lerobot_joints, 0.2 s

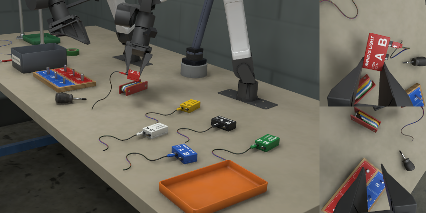R joints 10 26 73 82 59 52, 391 -122 157, -11 50 -86, 68 67 30, 32. L joints 51 13 104 54 115 -77, 367 102 96, 42 16 -89, 76 -60 25, 34. Camera 1172 1123 472, -62 -70 -35, -75 66 2
{"right_j1.pos": 10.2, "right_j2.pos": 26.5, "right_j3.pos": 73.2, "right_j4.pos": 81.6, "right_j5.pos": 59.5, "right_j6.pos": 51.7, "right_grip.pos": 42, "left_j1.pos": 50.7, "left_j2.pos": 13.2, "left_j3.pos": 103.8, "left_j4.pos": 54.1, "left_j5.pos": 115.5, "left_j6.pos": -76.7, "left_grip.pos": 46}

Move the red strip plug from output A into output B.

{"right_j1.pos": 10.2, "right_j2.pos": 26.5, "right_j3.pos": 73.2, "right_j4.pos": 81.7, "right_j5.pos": 59.5, "right_j6.pos": 51.6, "right_grip.pos": 42, "left_j1.pos": 45.0, "left_j2.pos": 19.5, "left_j3.pos": 94.5, "left_j4.pos": 54.4, "left_j5.pos": 113.4, "left_j6.pos": -81.7, "left_grip.pos": 32}
